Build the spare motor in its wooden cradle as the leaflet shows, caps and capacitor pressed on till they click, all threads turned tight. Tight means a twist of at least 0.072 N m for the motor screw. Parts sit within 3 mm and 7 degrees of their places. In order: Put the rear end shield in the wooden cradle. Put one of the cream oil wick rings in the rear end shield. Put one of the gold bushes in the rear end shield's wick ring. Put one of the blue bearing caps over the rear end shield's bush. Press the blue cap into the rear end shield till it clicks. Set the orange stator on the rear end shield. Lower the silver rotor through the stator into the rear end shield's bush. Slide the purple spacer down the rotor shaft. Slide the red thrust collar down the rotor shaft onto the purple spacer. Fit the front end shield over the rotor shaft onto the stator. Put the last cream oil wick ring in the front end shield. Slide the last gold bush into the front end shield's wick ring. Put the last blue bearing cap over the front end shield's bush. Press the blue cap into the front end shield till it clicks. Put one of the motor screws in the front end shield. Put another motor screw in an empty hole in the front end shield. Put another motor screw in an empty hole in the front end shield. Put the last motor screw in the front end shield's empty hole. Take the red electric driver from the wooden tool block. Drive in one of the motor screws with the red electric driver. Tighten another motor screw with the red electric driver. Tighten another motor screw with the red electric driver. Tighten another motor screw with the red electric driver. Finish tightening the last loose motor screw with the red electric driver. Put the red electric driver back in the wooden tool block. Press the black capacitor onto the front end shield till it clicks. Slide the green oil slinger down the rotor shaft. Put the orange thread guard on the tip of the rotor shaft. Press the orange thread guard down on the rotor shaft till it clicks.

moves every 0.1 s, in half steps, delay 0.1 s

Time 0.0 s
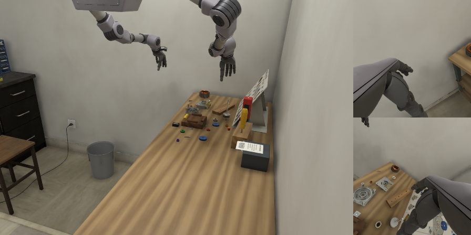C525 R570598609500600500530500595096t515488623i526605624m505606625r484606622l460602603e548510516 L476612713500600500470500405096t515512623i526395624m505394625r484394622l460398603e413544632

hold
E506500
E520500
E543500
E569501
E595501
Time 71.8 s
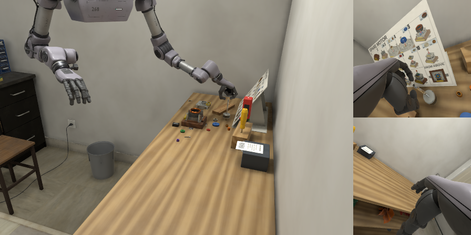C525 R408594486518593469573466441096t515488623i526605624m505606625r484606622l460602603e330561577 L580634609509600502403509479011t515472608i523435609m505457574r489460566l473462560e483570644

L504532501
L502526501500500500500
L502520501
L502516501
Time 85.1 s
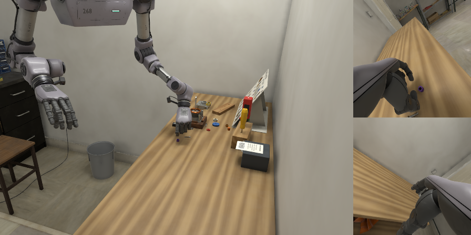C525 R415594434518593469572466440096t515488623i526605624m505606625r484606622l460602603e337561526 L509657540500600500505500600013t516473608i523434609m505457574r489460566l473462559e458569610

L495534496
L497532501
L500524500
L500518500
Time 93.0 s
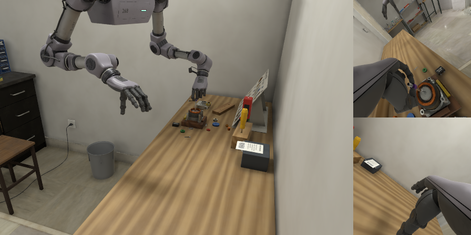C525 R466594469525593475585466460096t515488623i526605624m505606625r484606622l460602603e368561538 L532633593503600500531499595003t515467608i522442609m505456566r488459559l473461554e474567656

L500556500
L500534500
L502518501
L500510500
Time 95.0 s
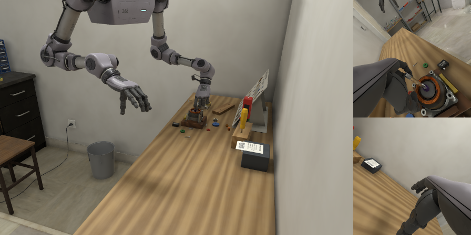C525 R465594469525593475585466460096t515488623i526605624m505606625r484606622l460602603e368561538 L538641588503600500531499595017t515476608i523432610m505457572r489460564l473462558e477571648

L550548447l500500501
L545542453m500500501
L537536462500500500500
L530530469
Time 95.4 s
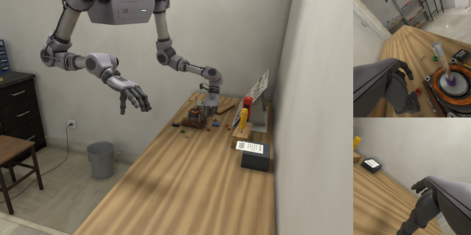C525 R465594469525593474585466460096t515488623i526605624m505606625r484606622l460602603e368561538 L548650577501600500531500595017t515476608i523431610m505457574r489460566l473462559e488575630

L518526481
L509522489500500500500
L505512496
hold
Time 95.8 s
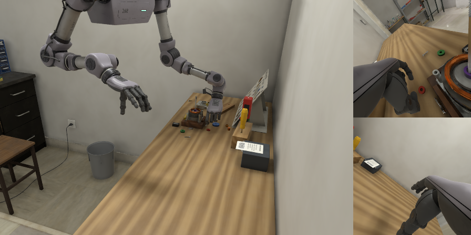C525 R465594469525593475585466460096t515488623i526605624m505606625r484606622l460602603e368561538 L552655573500600500531500595017t515476608i523431610m505457574r489460566l473462559e494575623

L500500500
hold
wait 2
L496512499
L492526497
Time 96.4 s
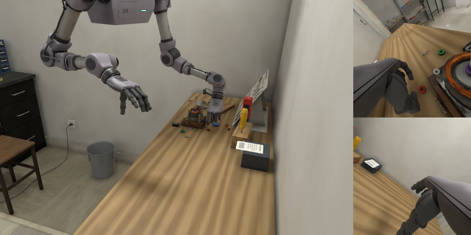C525 R466594469525593475585466460096t515488623i526605624m505606625r484606622l460602603e368561538 L552655573500600500531500595017t515476608i523431610m505457574r489460566l473462559e494575622

L492534497502500501500
L495534497
L498528499
L498524499
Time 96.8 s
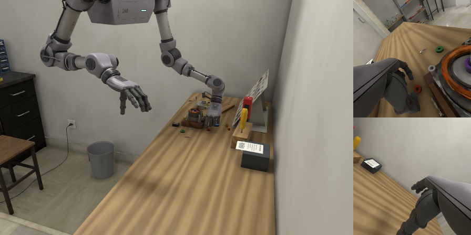C525 R466594469525593475585466460096t515488623i526605624m505606625r484606622l460602603e368561538 L551661573500600500531500595017t515476608i523431610m505457574r489460566l473462559e495575619

L500518500
L501514498
L500508500
hold
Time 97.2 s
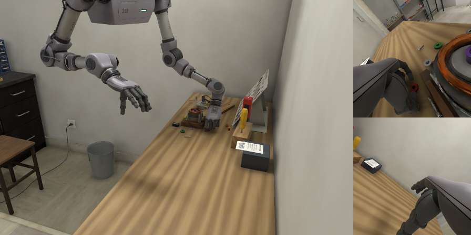C525 R466594469525593475585466460096t515488623i526605624m505606625r484606622l460602603e368561538 L551666572500600500531500595017t515476608i523431610m505457574r489460566l473462559e497575617

hold
Lt500498500i500502500
Lt500495500i499505500
Lt500492500i499508500
Lt500491500i499505500
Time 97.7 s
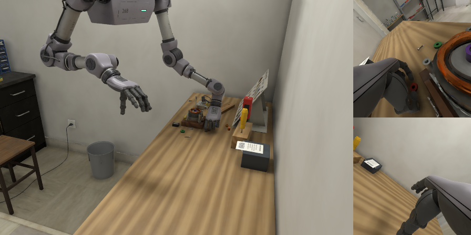C525 R466594469525593475585466460096t515488623i526605624m505606625r484606622l460602603e368561538 L551666572500600500531500595012t515473608i523435610m505457574r489460566l473462559e497575617

Lt500494500i499505500
Lt501504499i500502499
Lt501503498i500504497m500500497r500500498l500500498
Li500503498r500500497
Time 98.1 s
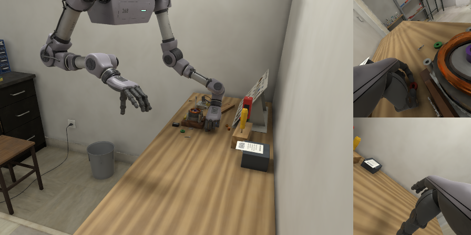C525 R466594469525593475585466460096t515488623i526605624m505606625r484606622l460602603e368561538 L551666572500600500531500595007t515470609i522439610m505457574r489460566l473462559e497575617

L502502501t500498499i500503499m500500497l500500497
Lm500500497r500500497
L500502500t500497500i500503500m500500497r500500497l500500498
Lm500500497l500500498
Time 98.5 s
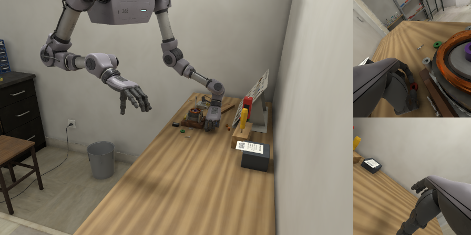C525 R466594469525593475585466460096t515488623i526605624m505606625r484606622l460602603e368561538 L551666573500600500531500595008t516471608i522441609m505457570r489460563l473462556e498575617

Lm500500497r500499498l500499498
L500504500m500499498
Li500503499r500499499l500499499
hold
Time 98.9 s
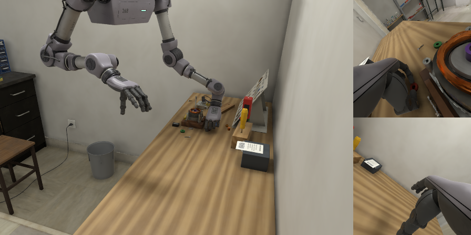C525 R466594469525593475585466460096t515488623i526605624m505606625r484606622l460602603e368561538 L551666573500600500531500595008t516472608i522441609m505456567r488459560l473462554e498575617

hold
hold
L497500501
L497496501
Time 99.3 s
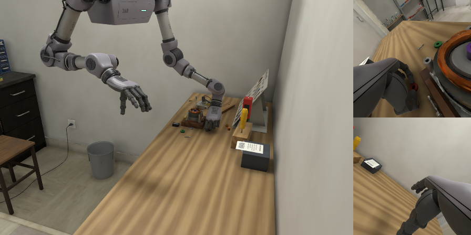C525 R466594469525593475585466460096t515488623i526605624m505606625r484606622l460602603e368561538 L551666573500600501531499595008t515472608i522441609m505456566r488459559l473461554e498575617

L497492501
L500486500t501495499i500504499
L500480500
L500474500
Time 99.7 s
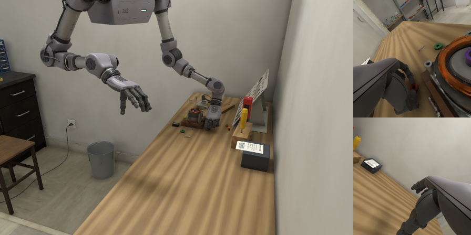C525 R466594469525593475585466460096t515488623i526605624m505606625r484606622l460602603e368561538 L551663573500600501531499595008t515471609i522441610m505456566r488459559l473461554e496575618

L500462500
L499450502499504502500
L498432503499508502500
L498418503500510500500
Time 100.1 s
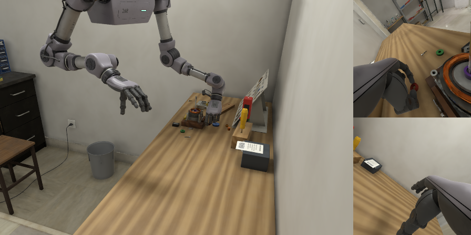C525 R465594469525593475585466460096t515488623i526605624m505606625r484606622l460602603e368561538 L550655573500600500532500595008t515471609i522441610m505456566r488459559l473461554e493575621

L498406503500512500500
L497404505499512502500
L496400507499512502500
L489404512499512502500
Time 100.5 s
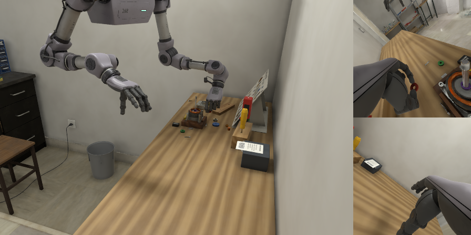C525 R466594469525593475585466460096t515488623i526605624m505606625r484606622l460602603e368561538 L550633574500600500541500591008t515471609i522441610m505456566r488459559l473461554e491575629

L471420526499514502500
L455440542499514502500
L444468552501512503500
L445488550501510503500
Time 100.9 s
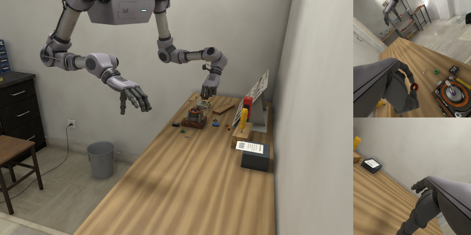C525 R466594469525593475585466460096t515488623i526605624m505606625r484606622l460602603e368561538 L543621580500600499548500588008t515471609i522441610m505456566r488459559l473461554e489573638

L454500544499508502500t501496499i500505497
L460500538500506500500
L470500528500504500500
L477500521500504500500
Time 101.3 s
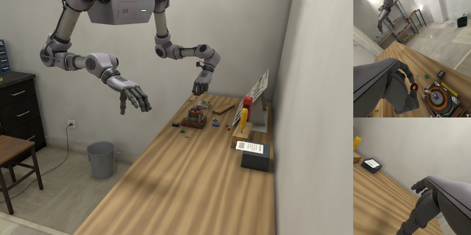C525 R466594469525593475585466460096t515488623i526605624m505606625r484606622l460602603e368561538 L534620589500600500552500585008t516471609i522441610m505456566r488459559l473461554e484569652

L488502511
hold
L501500498499500502500
hold
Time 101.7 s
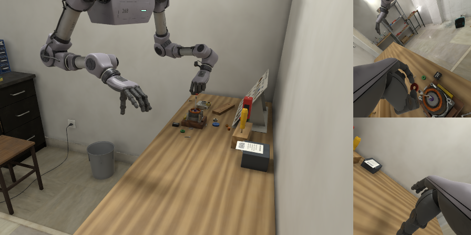C525 R466594469525593475585466460096t515488623i526605624m505606625r484606622l460602603e368561538 L532620590500600499554501584008t516471609i522441610m505456566r488459559l473461554e482567656

hold
hold
L499506504504500501500
L501510510508500498500
L499512512508500498500
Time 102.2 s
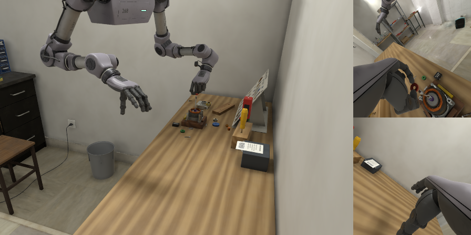C525 R466594469525593475585466460096t515488623i526605624m505606625r484606622l460602603e368561538 L532621591499600500554500584008t516471609i522441610m505456566r488459559l473461554e483567655

L501510510507500500500
L501508506
L502508501
L500508500
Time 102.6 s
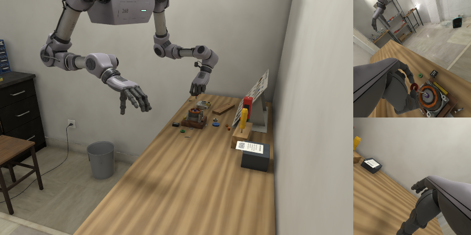C525 R466594469525593475585466460096t515488623i526605624m505606625r484606622l460602603e368561538 L532623593500600505554496584008t516471609i522441610m505456566r488459559l473461554e482568654

L500506500
L500506500
L500510500
L500516500
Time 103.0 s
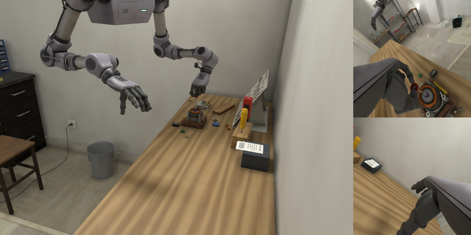C525 R466594469525593475585466460096t515488623i526605624m505606625r484606622l460602603e368561538 L532624593500600505554496584008t516471609i522441610m505456566r488459559l473461554e481569653

L500524500
L500536500
L500548500
L500560500
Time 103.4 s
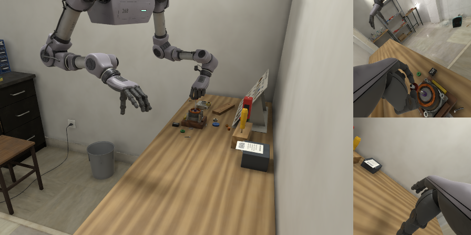C525 R466594469525593475585466460096t515488623i526605624m505606625r484606622l460602603e368561538 L532630593499600505554496584008t516471609i522441610m505456566r488459559l473461554e480571649

L500566500
L499554502
L500534500
L500516500501500498500
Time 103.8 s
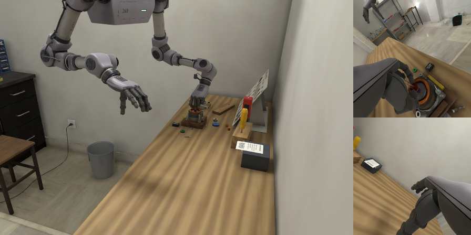C525 R465594469525593475585466460096t515488623i526605624m505606625r484606622l460602603e368561538 L532642593499600505554496584008t516471609i522441610m505456566r488459559l473461554e479573644

L500508500
L500504500
hold
hold
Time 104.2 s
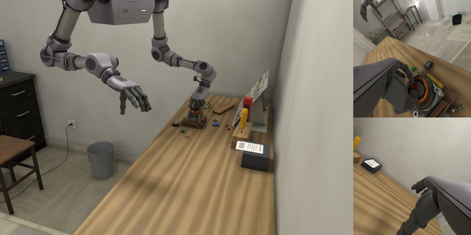C525 R466594469525593475585466460096t515488623i526605624m505606625r484606622l460602603e368561538 L532644593500600505554496584008t516471609i522441610m505456566r488459559l473461554e479573643

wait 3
L498502499
hold
hold
L498502499500502500500t501496499i500503499
Lt500499500i500501500
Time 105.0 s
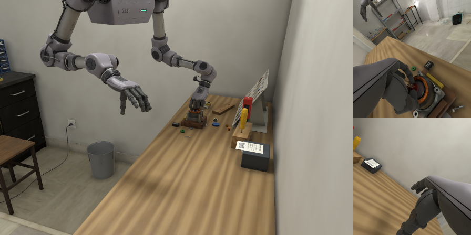C525 R466594469525593475585466460096t515488623i526605624m505606625r484606622l460602603e368561538 L532644593500600505554495584008t516472609i522442609m505456566r488459559l473461554e479573643

Lt500501500i500499500
hold
Lt500502500i500498500
L500498500
